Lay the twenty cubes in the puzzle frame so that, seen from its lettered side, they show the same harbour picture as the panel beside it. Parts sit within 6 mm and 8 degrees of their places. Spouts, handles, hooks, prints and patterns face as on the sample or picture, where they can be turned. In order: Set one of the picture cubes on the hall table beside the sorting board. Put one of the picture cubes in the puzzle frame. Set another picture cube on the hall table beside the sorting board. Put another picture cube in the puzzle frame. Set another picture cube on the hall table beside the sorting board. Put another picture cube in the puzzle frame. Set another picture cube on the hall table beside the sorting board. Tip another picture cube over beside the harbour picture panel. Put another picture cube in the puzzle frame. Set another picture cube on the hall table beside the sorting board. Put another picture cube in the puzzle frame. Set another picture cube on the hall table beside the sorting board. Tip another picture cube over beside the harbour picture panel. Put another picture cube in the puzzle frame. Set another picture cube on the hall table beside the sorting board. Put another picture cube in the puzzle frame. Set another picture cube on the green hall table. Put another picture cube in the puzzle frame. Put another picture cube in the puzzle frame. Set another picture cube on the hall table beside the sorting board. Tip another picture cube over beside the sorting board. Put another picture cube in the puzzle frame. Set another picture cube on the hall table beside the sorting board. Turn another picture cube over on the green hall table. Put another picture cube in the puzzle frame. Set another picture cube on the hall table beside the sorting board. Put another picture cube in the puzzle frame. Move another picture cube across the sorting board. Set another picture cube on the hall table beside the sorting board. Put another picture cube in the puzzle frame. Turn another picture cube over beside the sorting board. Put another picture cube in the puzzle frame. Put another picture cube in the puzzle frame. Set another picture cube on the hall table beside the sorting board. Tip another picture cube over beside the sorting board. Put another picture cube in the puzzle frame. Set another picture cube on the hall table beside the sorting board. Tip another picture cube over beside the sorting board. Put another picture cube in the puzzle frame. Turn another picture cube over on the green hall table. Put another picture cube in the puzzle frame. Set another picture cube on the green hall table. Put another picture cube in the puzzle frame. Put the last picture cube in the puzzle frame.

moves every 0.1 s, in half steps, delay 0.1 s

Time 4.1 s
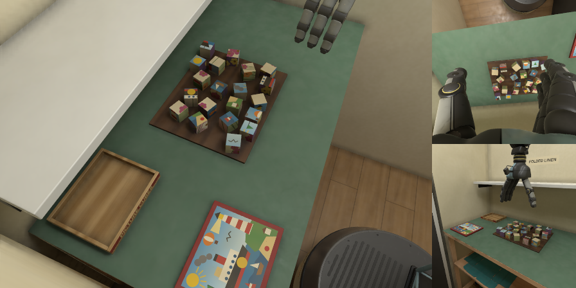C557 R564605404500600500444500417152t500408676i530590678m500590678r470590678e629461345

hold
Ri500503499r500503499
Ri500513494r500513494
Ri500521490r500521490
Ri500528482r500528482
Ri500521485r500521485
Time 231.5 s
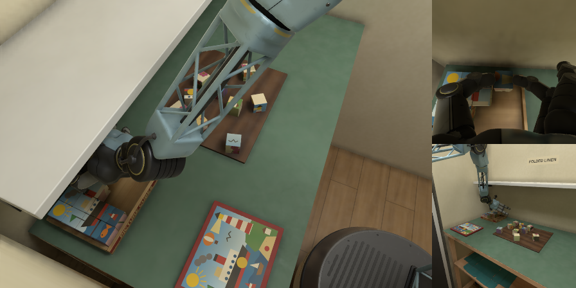C557 R423662342429562534541498591031t500471658i530611668m500526660r470614666e543529339

R492540498
R489534495
R489522495
R493510494
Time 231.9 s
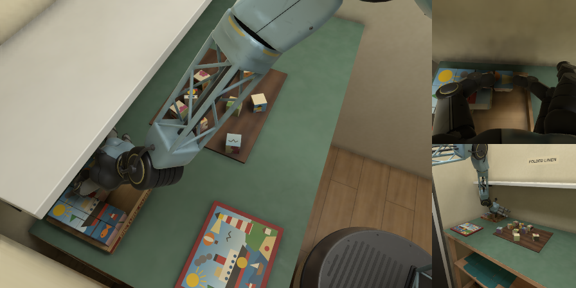C557 R422670342429562534541497591031t500471658i530611668m500526660r470614666e540536338

R497504497
hold
hold
hold
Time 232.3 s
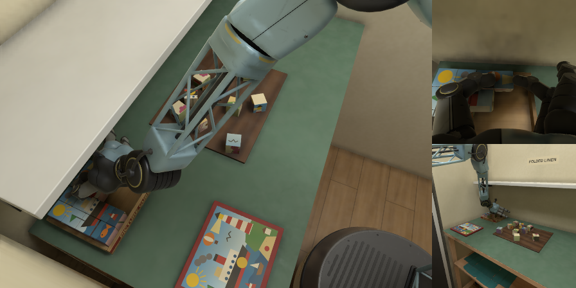C557 R421671341429562534541498591032t500472657i530611668m500527660r470614666e540538337

Rm500495498
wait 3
R500504498m500496498r500502499e500504502
Rm500499499r500501500e501504504
Rt500499500m500501500
hold
R500500498t500498500m500501500r500499501
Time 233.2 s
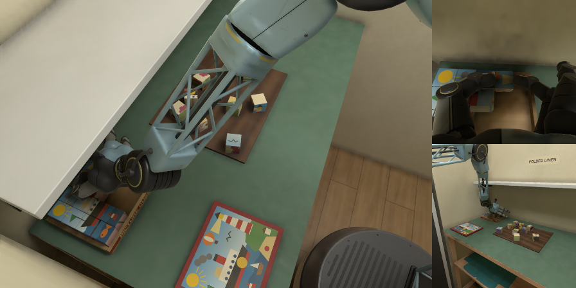C557 R421671341429562534541498591032t500472657i530611668m500527660r470616665e540538338

R500486498t500497500m500502500
R505468495t500496501m500503500
R535454483i500505497r500503497
R571456469i500509493r500507494e527436508
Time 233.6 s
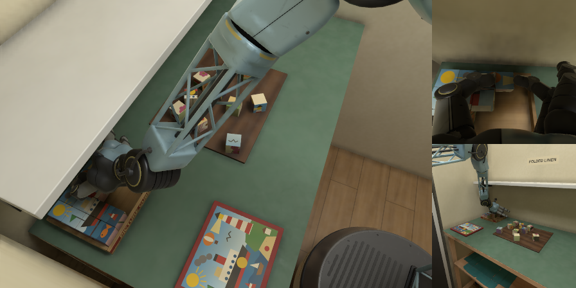C557 R421668341429562534541498591036t500470657i530611668m500529660r470614666e540535337

R605474455i500510492r500508493e531440515
R621490448i500509493r500508494e529450515
R628500444i500506495r500505496e524460512
R628500444500502498500i500504497e519466506
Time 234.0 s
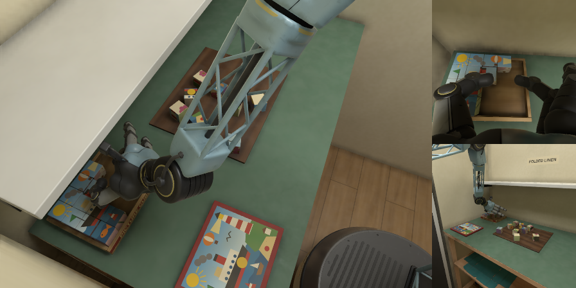C557 R436663334429562534541498591039t500468657i530619661m500530660r470620660e546524340

R631502450497506495500r500501499e516466500
R630502462496512491500i500503497e516464493
R625498492490528481500i500502498e521450488
R618494521484544472500r500503497e529440488
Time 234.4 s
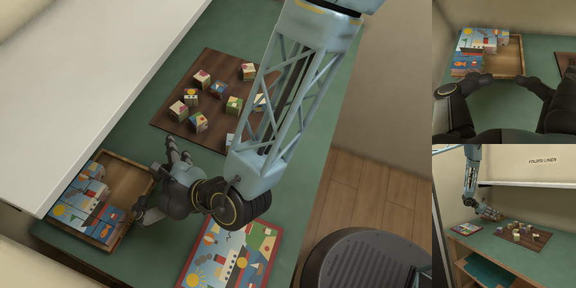C557 R465662323432564535544498590039t500468658i530624658m500531660r470623659e550516340

R601492544479552468500i500502498e536438496
R584494552476552470500e537448507
R570494559474552471500e541456518
R564492562469554472500e546466533
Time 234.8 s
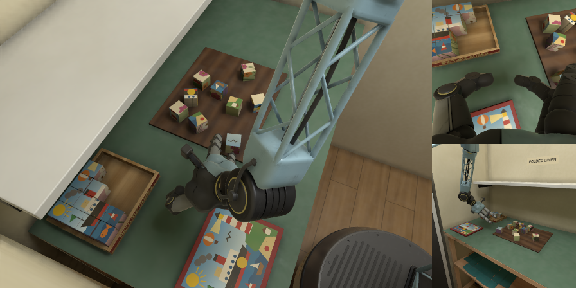C557 R486661330457579544570498572039t500468658i530623659m500531660r470622659e556506340

R561492565467554476500e550476551
R558492569466554478500e556488568
R557494571465554482500e565498583
R557494573462554485500
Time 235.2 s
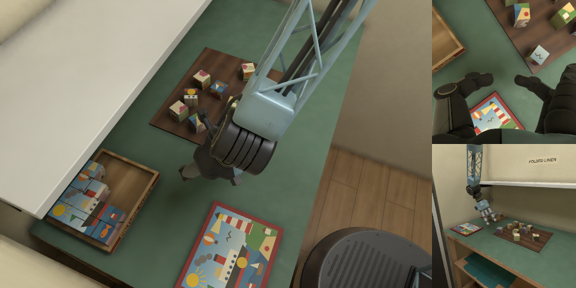C557 R499660342486592536590497543039t500468658i530623659m500531660r470622659e566500349

R557494571461552489500e578508590
R558498569463550493500e582512589
R553502566464548496500
R542518551472536498500
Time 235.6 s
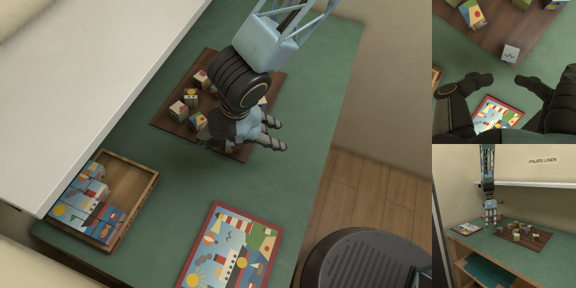C557 R511659355503599514600496509039t500468658i530623659m500531660r470622659e580501366

R527534535482522500500
R511530513492510500500
hold
hold
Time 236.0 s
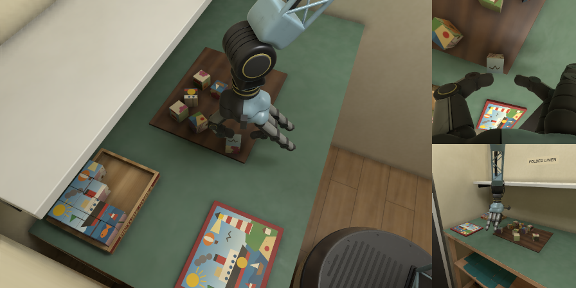C557 R517664362505600499600495491039t500468658i530623659m500531660r470622659e589508378

hold
hold
Re504506507
R500500500e515518522
